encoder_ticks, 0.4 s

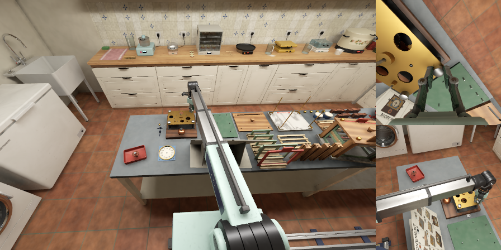R joints -6 86 214 214 0 -86 135, 930 92 109, 0 0 -100, 78 -62 0, 24. Torso joints 711. Base. Head -2 48. Camera 34 167 900, 67 -3 -74, -4 -100 0
1980,3024,214,214,2048,1070,3579,24,711,0,0,2048,2020,2590

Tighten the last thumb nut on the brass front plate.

1980,3024,213,213,2049,1071,3929,34,711,0,0,2048,2020,2590
